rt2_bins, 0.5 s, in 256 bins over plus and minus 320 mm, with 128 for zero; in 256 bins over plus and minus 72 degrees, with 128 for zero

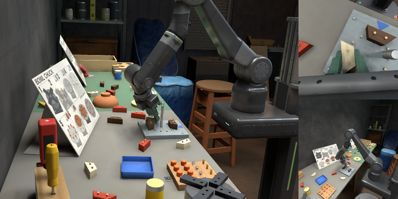R 463 -46 50, -43 -25 -87, -50 87 0, 25. Base. Camera 790 1278 527, -21 -94 -28, -98 21 5

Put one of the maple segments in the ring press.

0 128 128 123 128 128 128 169 128 128 128
